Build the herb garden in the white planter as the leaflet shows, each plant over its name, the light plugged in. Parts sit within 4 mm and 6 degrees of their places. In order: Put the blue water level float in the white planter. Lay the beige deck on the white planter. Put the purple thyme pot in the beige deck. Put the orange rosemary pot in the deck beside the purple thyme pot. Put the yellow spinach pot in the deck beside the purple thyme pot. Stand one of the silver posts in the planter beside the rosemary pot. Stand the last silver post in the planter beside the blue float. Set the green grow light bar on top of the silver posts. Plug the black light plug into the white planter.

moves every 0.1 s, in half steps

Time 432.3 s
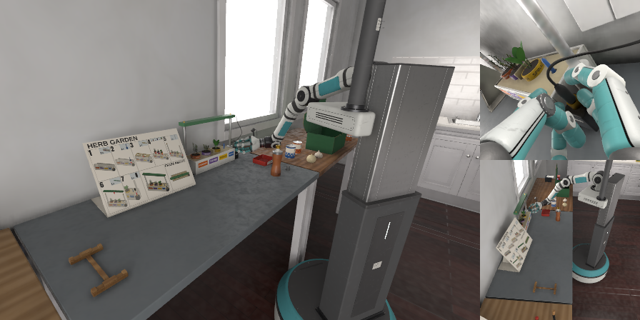C520 R500613630401512496512599500045t500528600i523492647m519526650r480524649l476492648e592526576

Rm502502498r496509498
Rr496508498
Rr498502500
Rm500501499r500498500
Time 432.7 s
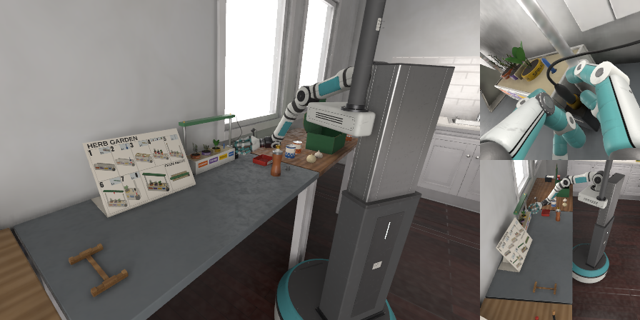C520 R500613630401512496512599500053t500528600i524492647m521528649r476533647l476492647e592526576

Rr502497500l499500500
Rm501501499l499500499
R504496499m501501499
R516496500
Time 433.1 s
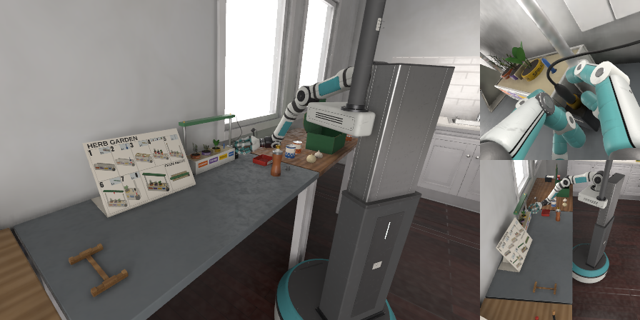C520 R500613630401512496512599500051t500528600i524492647m521529647r478530647l476492647e592526576

R528494500i501500500
R538494500
R540494500
R540492500500500498500
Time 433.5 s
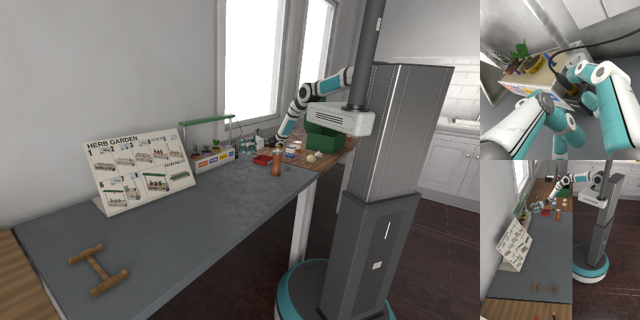C520 R508613630401512496512599500052t500528600i525492647m522529647r478530647l475492647e595522579

R540488500499500496500
R545478502501500492500
R549468501502498484500
R555456502501498478500
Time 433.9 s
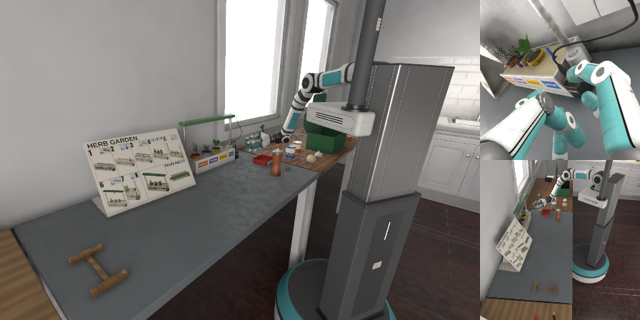C520 R518608631402521496521598501052t500528600i525492647m522529647r478530647l475492647e599510583

R559448501502500471500
R559448501502500471500
R553452500500498474500
R541464502501498478500
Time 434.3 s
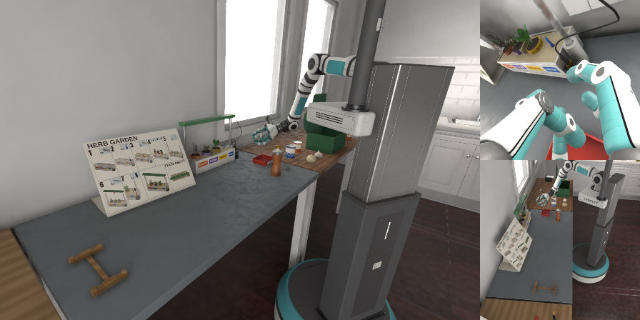C520 R530598631409540496540591501052t500528600i525492647m522529647r478530647l475492647e603487584

R529474502502500486500
R516486500501500492500
hold
hold
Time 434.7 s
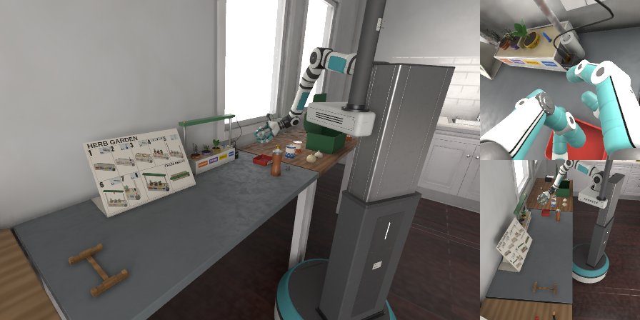C520 R533596632411545497545589502052t500528600i525492647m522529647r478530647l475492647e605480583

hold
hold
hold
hold
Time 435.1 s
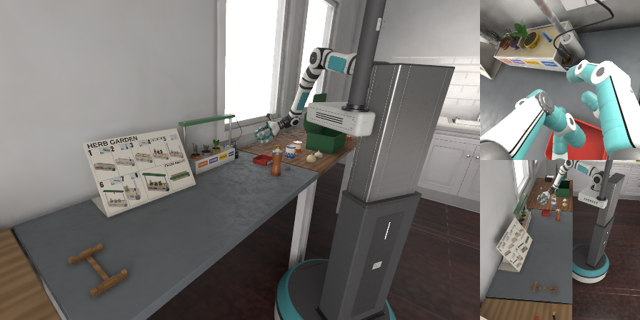C520 R533596632411545496545589502052t500528600i525492647m522529647r478530647l475492647e605480583

hold
hold
hold
hold
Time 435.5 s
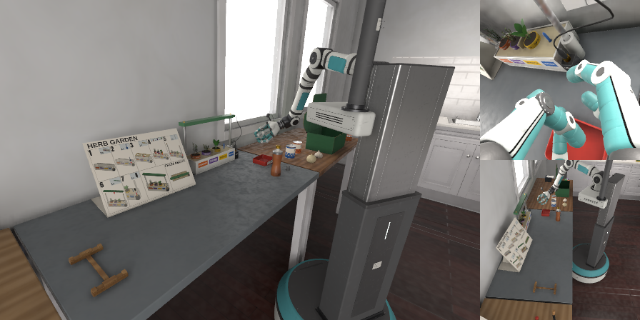C520 R533596632411545496545589502052t500528600i525492647m522529647r478530647l475492647e605480583

done
